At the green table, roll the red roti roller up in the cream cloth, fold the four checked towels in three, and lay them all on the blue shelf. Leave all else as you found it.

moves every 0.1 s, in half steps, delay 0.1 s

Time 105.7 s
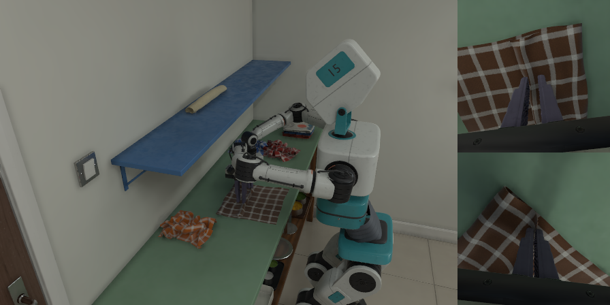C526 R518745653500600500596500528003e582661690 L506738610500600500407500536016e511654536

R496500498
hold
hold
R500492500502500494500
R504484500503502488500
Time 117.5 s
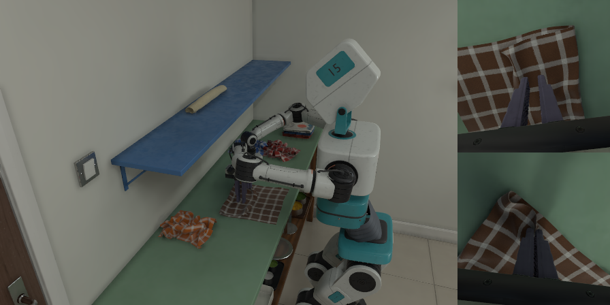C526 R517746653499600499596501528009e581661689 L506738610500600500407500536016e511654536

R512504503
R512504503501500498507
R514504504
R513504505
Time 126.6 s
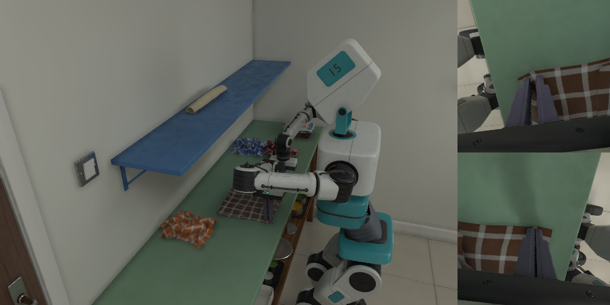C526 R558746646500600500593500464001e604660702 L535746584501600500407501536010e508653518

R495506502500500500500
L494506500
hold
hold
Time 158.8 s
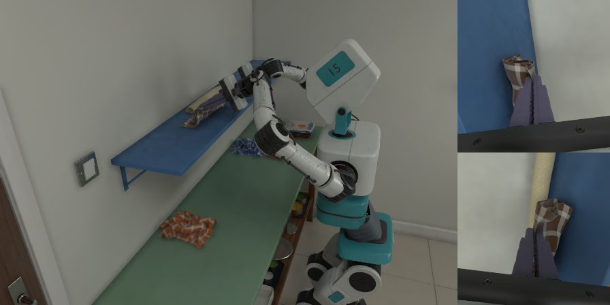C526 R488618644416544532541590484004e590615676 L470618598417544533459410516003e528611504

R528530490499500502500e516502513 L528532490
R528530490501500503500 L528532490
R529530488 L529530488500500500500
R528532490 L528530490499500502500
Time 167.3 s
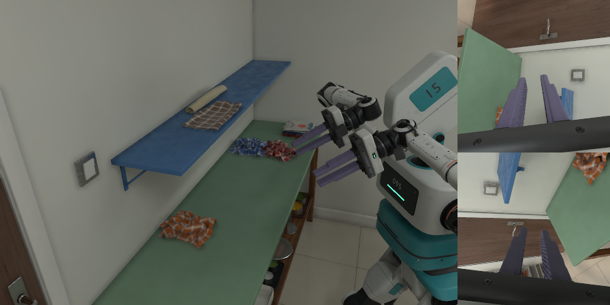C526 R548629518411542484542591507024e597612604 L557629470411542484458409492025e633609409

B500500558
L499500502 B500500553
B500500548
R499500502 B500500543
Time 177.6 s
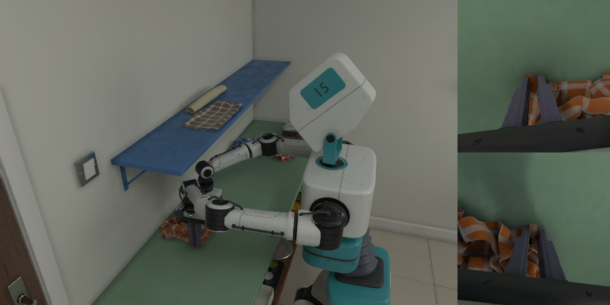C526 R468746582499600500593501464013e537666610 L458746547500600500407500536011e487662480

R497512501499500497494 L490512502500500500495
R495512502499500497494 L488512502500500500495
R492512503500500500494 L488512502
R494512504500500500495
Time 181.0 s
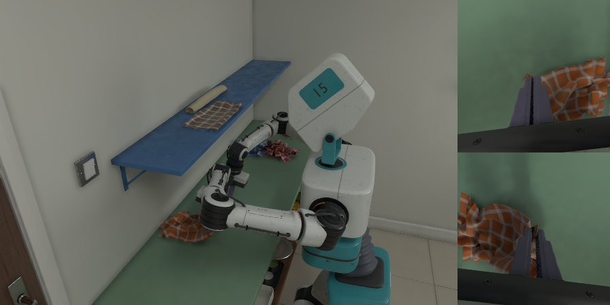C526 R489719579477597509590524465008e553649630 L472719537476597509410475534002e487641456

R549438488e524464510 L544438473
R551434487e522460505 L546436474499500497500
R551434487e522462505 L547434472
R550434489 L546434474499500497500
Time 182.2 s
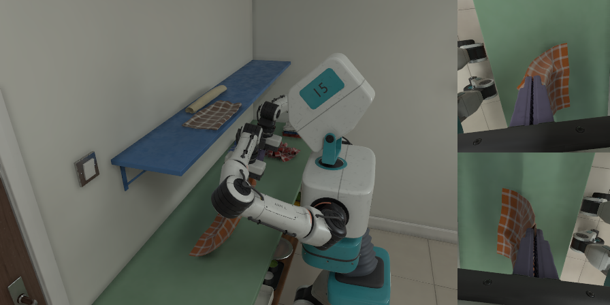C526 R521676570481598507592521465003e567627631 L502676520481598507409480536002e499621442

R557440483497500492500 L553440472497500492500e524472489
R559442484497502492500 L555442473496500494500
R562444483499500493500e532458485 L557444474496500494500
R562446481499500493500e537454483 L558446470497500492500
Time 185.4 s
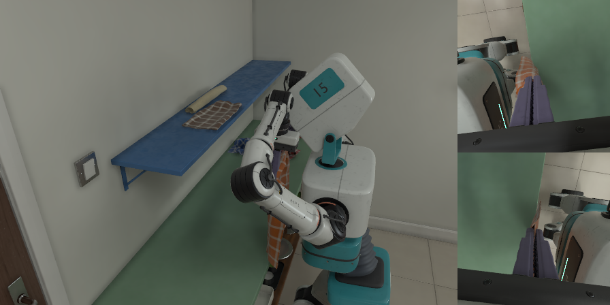C526 R550649561492600503593509465003e579610624 L529649506492600503407492537002e510609438

hold
hold
hold
hold
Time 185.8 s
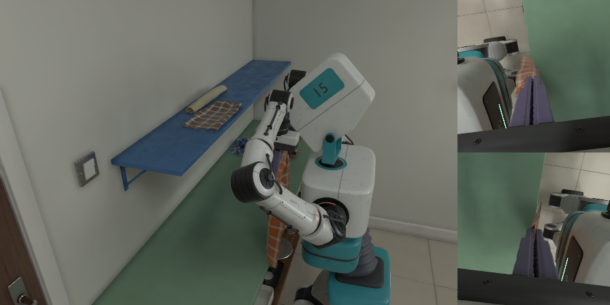C526 R550649561492600503593509465003e579610624 L529649506492600503407492537002e510609438

hold
hold
hold
hold
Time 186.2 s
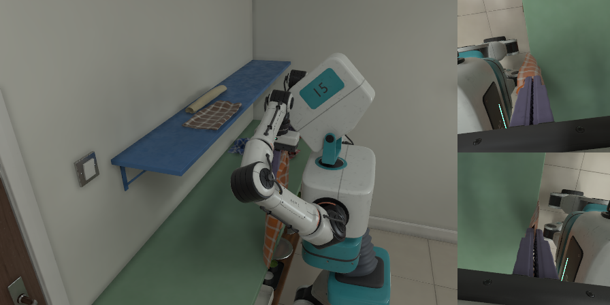C526 R550649561492600503593509465003e579610624 L529649506492600503407492537002e510609438

hold
hold
hold
hold
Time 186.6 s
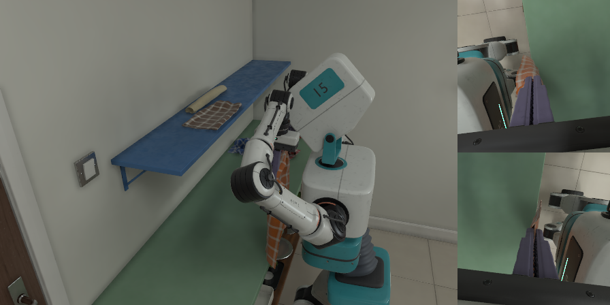C526 R550649561492600503593509465003e579610624 L529649506492600503407492537002e510609438

hold
hold
hold
hold
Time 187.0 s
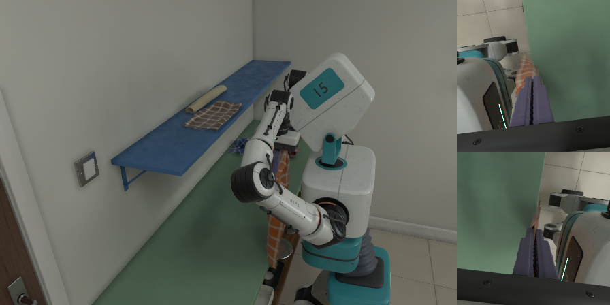C526 R550649561492600503593509465003e579610624 L529649506492600503407492537002e510609438

hold
hold
hold
hold
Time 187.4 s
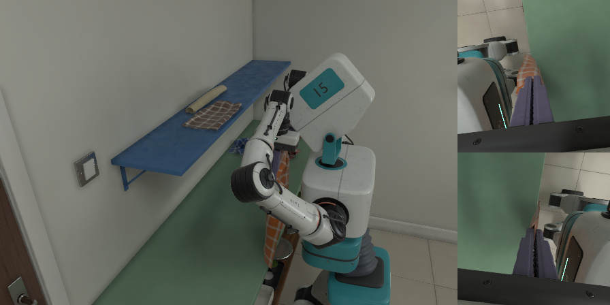C526 R550649561492600503593509465003e579610624 L529649506492600503407492537002e510609438

hold
hold
hold
hold
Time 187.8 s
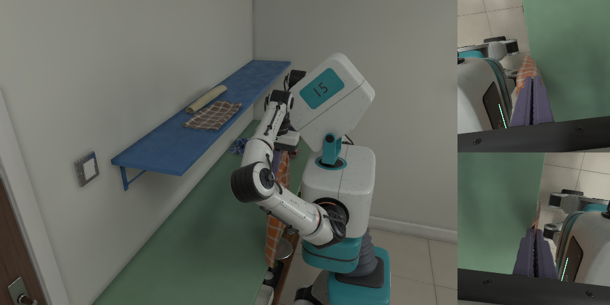C526 R550649561492600503593509465003e579610624 L529649506492600503407492537002e510609438

hold
hold
hold
hold
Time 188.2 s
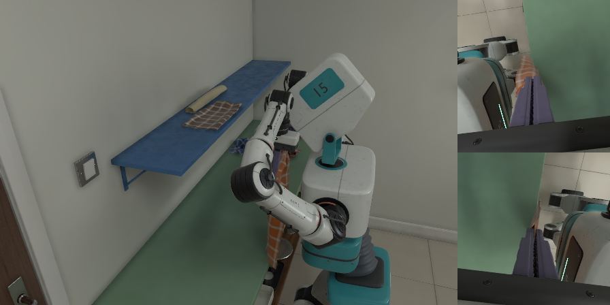C526 R550649561492600503593509465003e579610624 L529649506492600503407492537002e510609438

R512498498498500495500 L511498494497498497500
R524498495497502492500 L520498489496498494500
R524502495498502495500 L522502490496500494500
R521506496500500496500 L519506491498500495500
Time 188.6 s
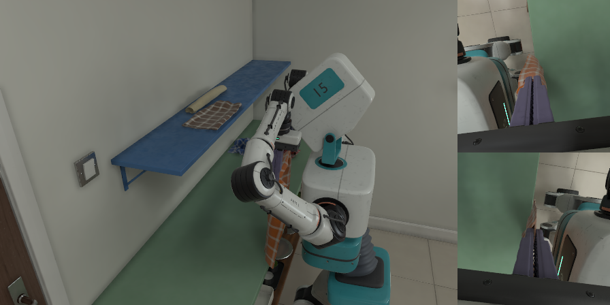C526 R553649560495600501593505464003e579610625 L532649505495600502407495536002e511608438

R514512497 L512514492
R509520499 L505522493e502504490
R502530501 L502530496499500502500
R498540504501500503500 L498538499500500504500
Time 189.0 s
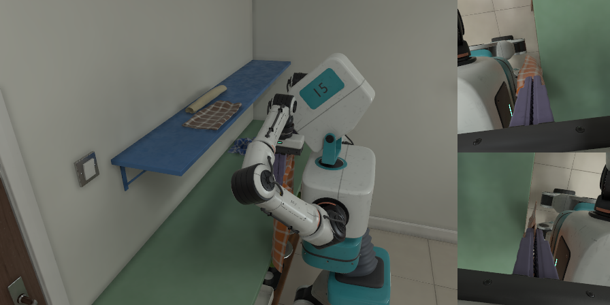C526 R556653559497600501593504464003e580611625 L534653503497600501407496536002e511609436

R493548506501500507500e507512514 L491548501501500507500
R489550506503500508500e507510514 L486552503501500507500
R481544509505500509500 L480546507502500510500
R473540512504500510500 L472538510503500512500
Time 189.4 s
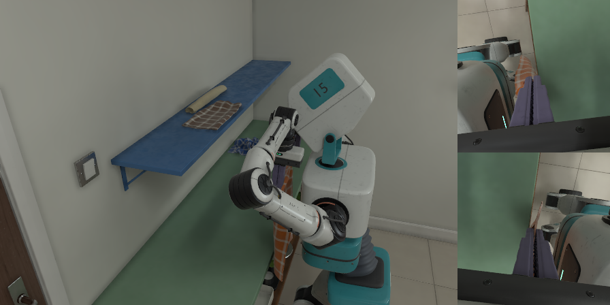C526 R554663560492600503593509464003e580613628 L532663504492600503407491536002e509611435

R463542517505500515500 L462542512505500513500
R455548520506500516500 L453548515506500516500
R448550519506500516500 L445552516506500516500e490516498
R443552522505500515500 L442550519505500515500e489514500
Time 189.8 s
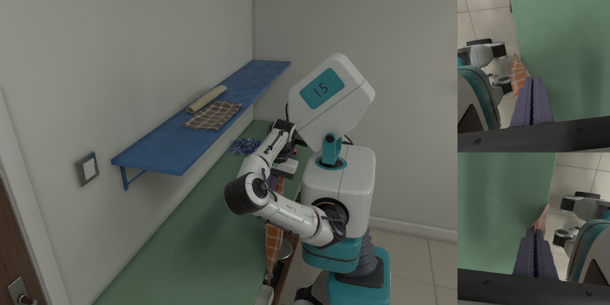C526 R546672564482598507591519465003e579617630 L524672508482598507409480535002e506614434

R442548525505500515500 L441548521505500515500
R440546524505500513500 L439546522505498515500
R438544524505500513500e488520508 L437544521505498513500
R435542525505500513500 L434544522503500512500
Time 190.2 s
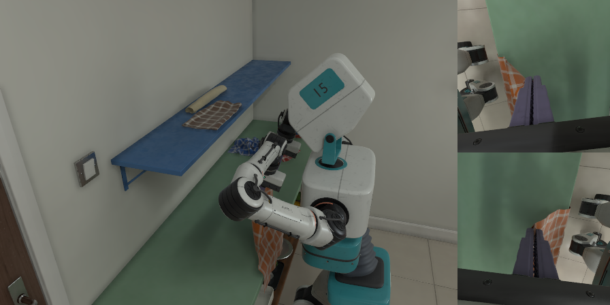C526 R533683568473596510589529465003e575622632 L511683512472596510411470534002e503618435

R434540527504500510500 L433542524503500512500
R434542527504500510500 L433540524503500512500
R434542527502500510500 L434540522504500510500e483522508
R435540525503500508500 L434540522503500508500e485522509
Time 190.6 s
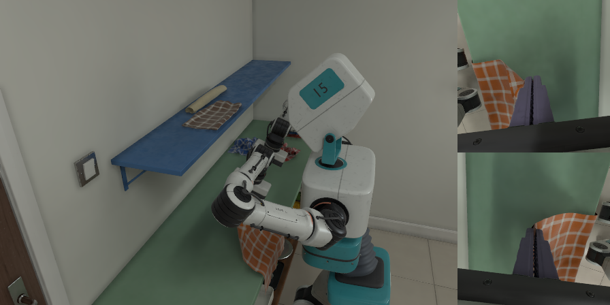C526 R519692574466593513587537466003e572628634 L497692518466593513413463533002e498624437

R437540525504500506500 L433542524501500507500e482524512
R437542525502500505500 L434542522501500507500e481526514
R437544525502500505500 L437542521e483526515
R438544524502500505500 L437542521502500505500
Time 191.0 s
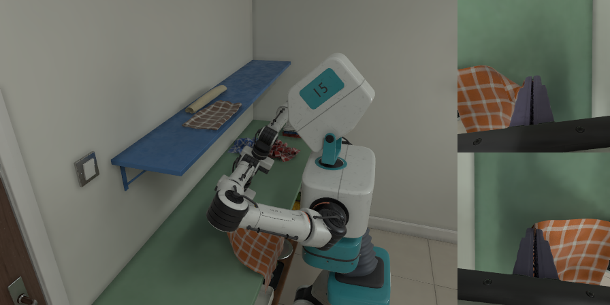C526 R505700579463592514585540467003e568634635 L484701523462591514415459533002e495629440

R438542524 L436544523
R439542526500500504500e484522497 L436544523500500504500
R439544526 L437544521500500504500
R438544524 L437542521
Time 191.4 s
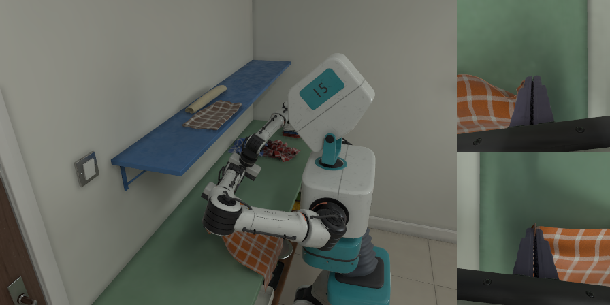C526 R492710584461591515584542467003e563639634 L471710528460591515415458532002e491635444

R438544524501500503500 L437544521501500503500
R437544525 L437544521
R439544526 L437544521e489524526
R439544526 L437544521e490522528
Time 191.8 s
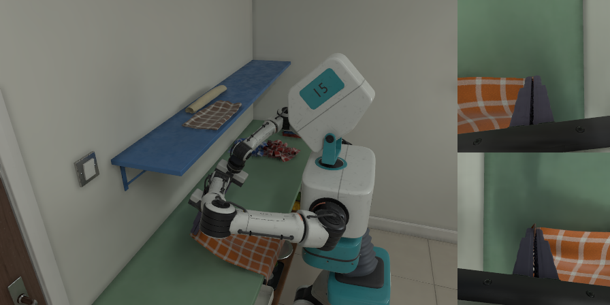C526 R479719589460590515584543467003e558645633 L458719533460590515416457532002e488642449

R438544524 L437544521
R437542525 L434542522
R439542526e474526480 L434540522
R439540526e472520475 L436538523
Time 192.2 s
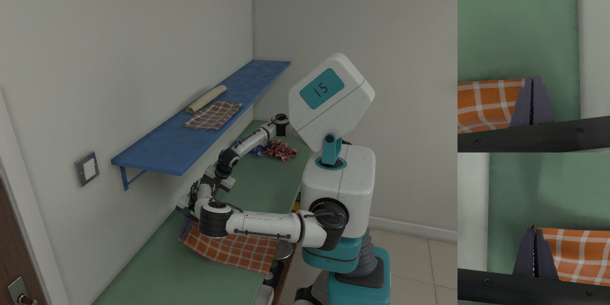C526 R466729594460591515584543467003e552652629 L444729538460590515416457532002e486648456

R442534523e473524476 L441534521
R448528521e477522477 L447530517
R460522518e482520481 L458522513
R470516514 L468514508
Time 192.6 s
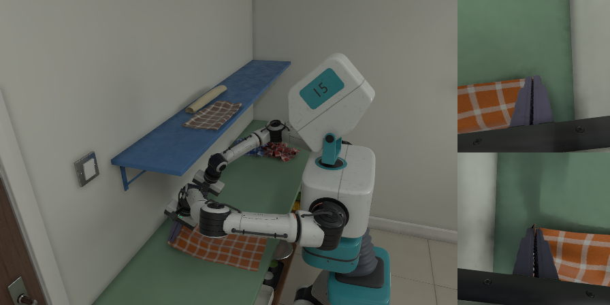C526 R455736599460590515584543467003e546656624 L433736543460590515416457532002e485654463

R483508508 L481506505
hold
hold
hold
R499500502502500501500
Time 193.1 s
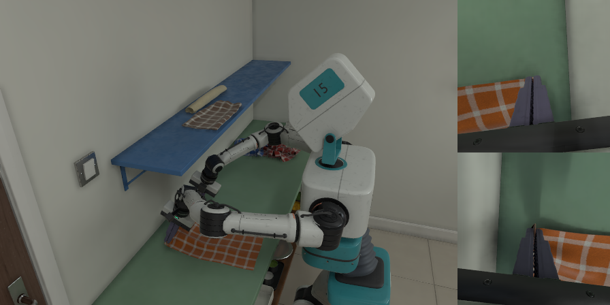C526 R452737600460590515584543467003e545659622 L430737544459590516416456532002e485656466

R500498500 L499498497
R504488500499500497500 L504488495499500497500
R510474498499500493500 L511474494496500494500
R516464498498500490500 L518464493495500491500
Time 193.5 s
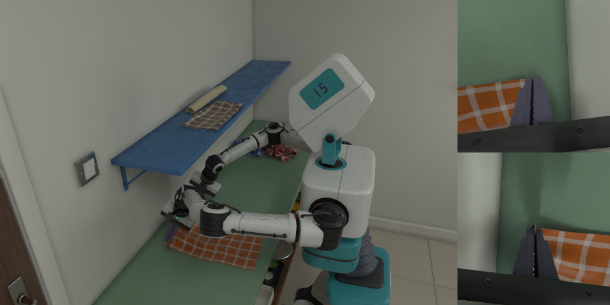C526 R452736600460590515584543467003e545658622 L430736543460590516416457532002e485656466

R522460494497500488500 L524460490495500487500
R529462493495500485500 L531462487494500484500
R534464491495500485500 L537464483494500484500e503470497
R540470489494500484500 L545468482494500484500e504474491
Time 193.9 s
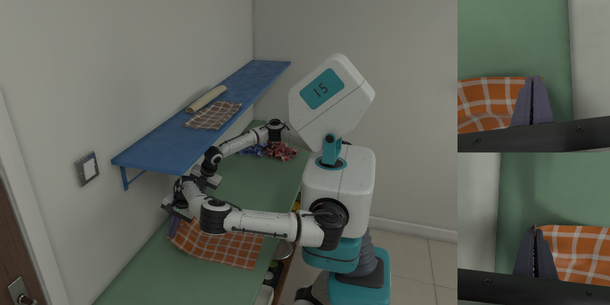C526 R457728598468594513588534466003e545654622 L436728541468594512412466534002e485652465

R545472486494500482500 L550472480494500484500e503480488
R550478484494500482500 L553478477492500483500
R553482481494500482500 L555484478492500483500
R553492483495500485500e511486509 L557494478493500486500
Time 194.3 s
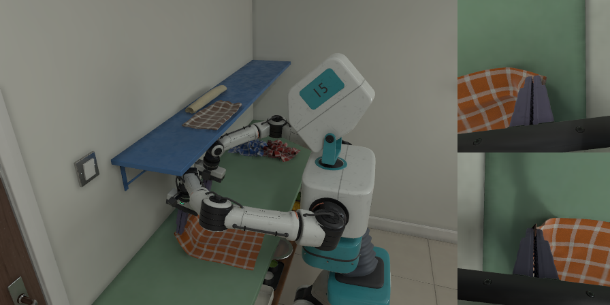C526 R466722595479597508591522465003e547651623 L446722538479597509409477535002e486647462

R552502485495500487500 L554502480493498486500
R552514485495500487500 L552514479493498486500
R550524484497500488500 L552524479495500487500
R550530484497500488500 L552530479496500490500
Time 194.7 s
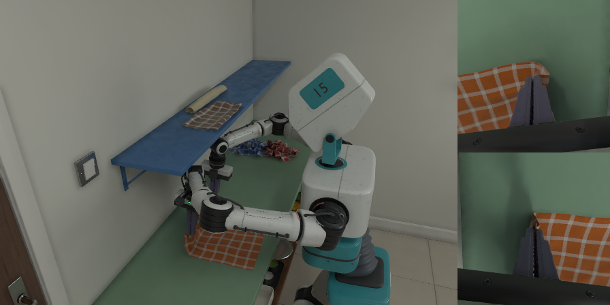C526 R477722591488599504593512465003e549649626 L458722533489599504407488535002e486646459

R550532484497500488500 L550532480496500490500e499508487
R549534486498502490500 L547534481495500491500e499506491
R547534485499500493500 L547534481495500491500e499508491
R545536486498500495500 L547536481
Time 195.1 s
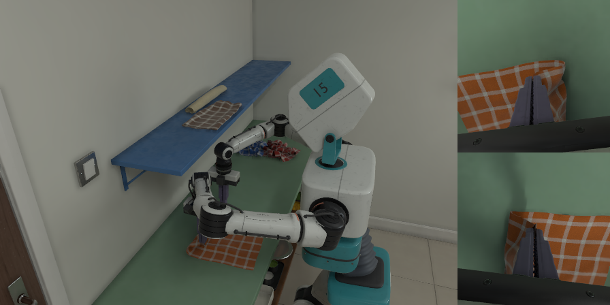C526 R487729587496600502593504464003e551652628 L468728530496600502407495536002e486648455

R542538487498500495500e509512510 L542538483498500495500
R534538491e506508507 L532538485
R525534493 L524536489
R516530498 L517532492
